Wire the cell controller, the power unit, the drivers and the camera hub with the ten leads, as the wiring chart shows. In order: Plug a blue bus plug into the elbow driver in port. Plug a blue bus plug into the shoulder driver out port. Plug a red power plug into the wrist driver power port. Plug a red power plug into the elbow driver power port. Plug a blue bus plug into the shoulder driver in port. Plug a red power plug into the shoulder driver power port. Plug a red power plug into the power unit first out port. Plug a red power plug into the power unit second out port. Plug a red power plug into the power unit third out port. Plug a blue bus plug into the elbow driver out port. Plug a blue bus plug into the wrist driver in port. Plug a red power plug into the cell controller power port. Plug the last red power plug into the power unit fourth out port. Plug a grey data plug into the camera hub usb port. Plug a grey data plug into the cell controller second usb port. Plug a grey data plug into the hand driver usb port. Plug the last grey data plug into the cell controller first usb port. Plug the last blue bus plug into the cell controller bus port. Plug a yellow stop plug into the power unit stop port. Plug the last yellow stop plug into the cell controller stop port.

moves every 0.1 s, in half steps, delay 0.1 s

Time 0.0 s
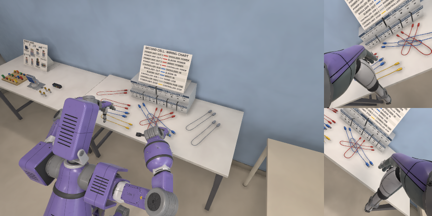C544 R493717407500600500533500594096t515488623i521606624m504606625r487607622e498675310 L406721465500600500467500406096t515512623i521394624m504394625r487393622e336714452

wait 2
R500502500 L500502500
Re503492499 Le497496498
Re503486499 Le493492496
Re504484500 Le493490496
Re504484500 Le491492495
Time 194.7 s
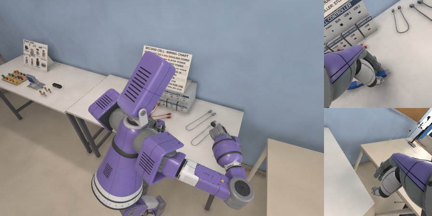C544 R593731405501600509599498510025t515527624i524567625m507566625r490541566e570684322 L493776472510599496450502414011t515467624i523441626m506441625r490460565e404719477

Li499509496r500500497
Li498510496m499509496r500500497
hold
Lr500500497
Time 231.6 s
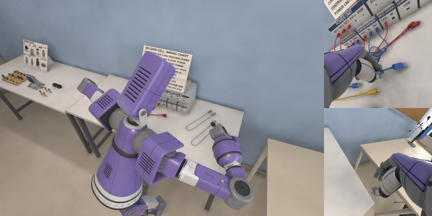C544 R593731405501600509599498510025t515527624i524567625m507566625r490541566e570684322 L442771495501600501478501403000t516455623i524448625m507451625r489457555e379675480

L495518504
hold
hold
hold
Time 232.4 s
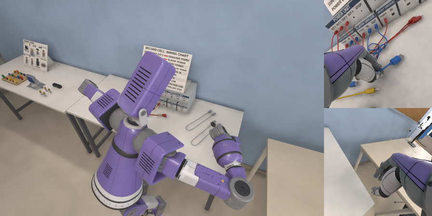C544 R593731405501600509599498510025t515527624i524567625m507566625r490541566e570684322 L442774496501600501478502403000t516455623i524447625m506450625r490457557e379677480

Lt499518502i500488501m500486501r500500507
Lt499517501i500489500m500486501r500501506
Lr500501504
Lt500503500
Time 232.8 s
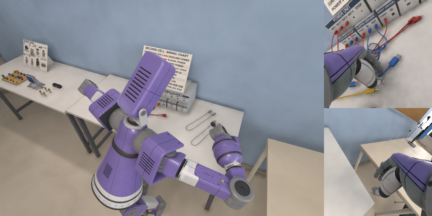C544 R593731405501600509599498510025t515527624i524567625m507566625r490541566e570684322 L442774496501600501478502403023t515472624i524434625m506435625r490459565e379677480

hold
hold
hold
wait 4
L500482500
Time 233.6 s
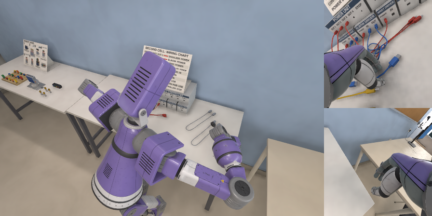C544 R593731405501600509599498510025t515527624i524567625m507566625r490541566e570684322 L442774496501600501478502403025t515473625i524433625m506433625r490460566e379677480

L500464500503498499500
L502464501501492494500
L505474503498484487500
L504478505497480486500
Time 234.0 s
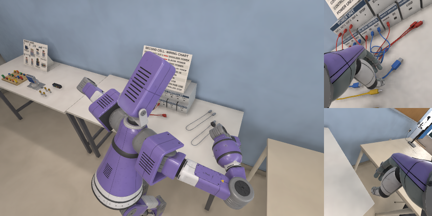C544 R593731405501600509599498510025t515527624i524567625m507566625r490541566e570684322 L442768496504600502482503402025t515473625i524433625m506433625r490460566e378672480

L507480504498482487500
L511488504500488493500
L516498505499496497500
L513500505
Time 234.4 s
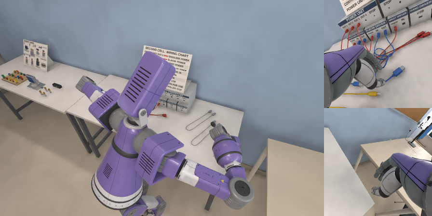C544 R593731405501600509599498510025t515527624i524567625m507566625r490541566e570684322 L444765496511599502493502400025t515473625i524433625m506433625r490460566e379671480

hold
hold
hold
L523486516500504500500
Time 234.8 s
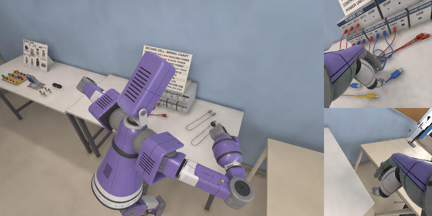C544 R593731405501600509599498510025t515527624i524567625m507566625r490541566e570684322 L445764497511599501493502400025t515473625i524433625m506433625r490460566e379672480

L548470536500508500500
L572470552500508500500
L584478559500508500500
L589486565500510500500
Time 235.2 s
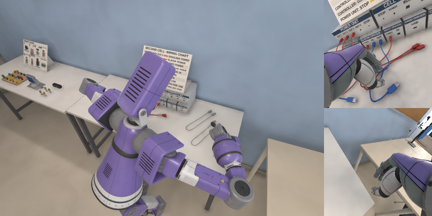C544 R593731405501600509599498510025t515527624i524567625m507566625r490541566e570684322 L459759507511599501487502401025t515473625i524433625m506433625r490460566e382679482

L586490563501510498500
L571498549501508498500
L551504535500508500500e536534514
L525504520
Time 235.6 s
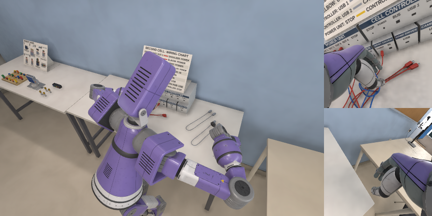C544 R593731405501600509599498510025t515527624i524567625m507566625r490541566e570684322 L474759518511599499481501402025t515473625i524433625m506433625r490460566e391690486

hold
L500502500501500498500
hold
hold
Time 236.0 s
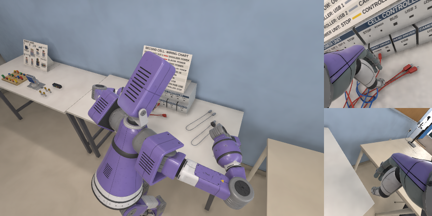C544 R593731405501600509599498510025t515527624i524567625m507566625r490541566e570684322 L475759519512599500480502402025t515473625i524433625m506433625r490460566e392691486

hold
B499496507
B498489520
B496481535
B495474546
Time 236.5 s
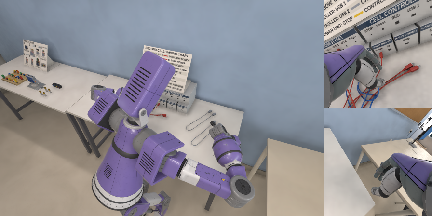C544 R593731408501600509599498514025t515527624i524567625m507566625r490541566e575684325 L471759517512599500483502401025t515473625i524433625m506433625r490460566e388691479

B494469555
B494467560
L500500500 B494467561
B494469557
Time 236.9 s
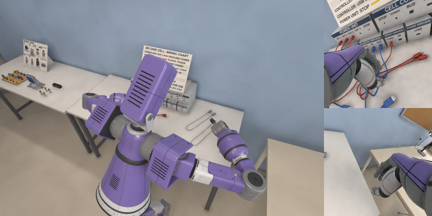C544 R594731419499600509595498530025t515527624i524567625m507566625r490541566e590684335 L456759507512599502500502400025t515473625i524433625m506433625r490460566e380690455

B495473549
B496479539
B497486526
B498494511
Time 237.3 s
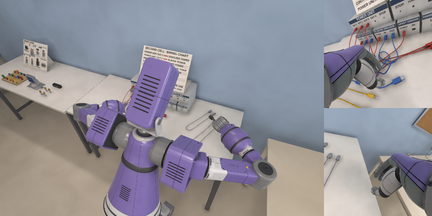C544 R594731429498600509590498543025t515527624i524567625m507566625r490541566e600684343 L445759496511599504513502401025t515473625i524433625m506433625r490460566e377690437

hold
hold
hold
hold
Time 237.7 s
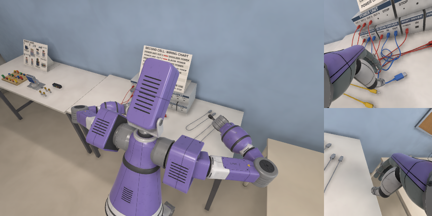C544 R593731429498600509590498544025t515527624i524567625m507566625r490541566e600684343 L444759496511599504514502401025t515473625i524433625m506433625r490460566e377690437

hold
hold
hold
L520514502
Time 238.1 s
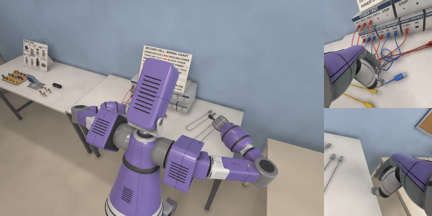C544 R593731429498600509590498544025t515527624i524567625m507566625r490541566e600684343 L444759496511599504514502401025t515473625i524433625m506433625r490460566e377690437

L539530505500502500500
L545546506
L536556505500502500500
L524562503
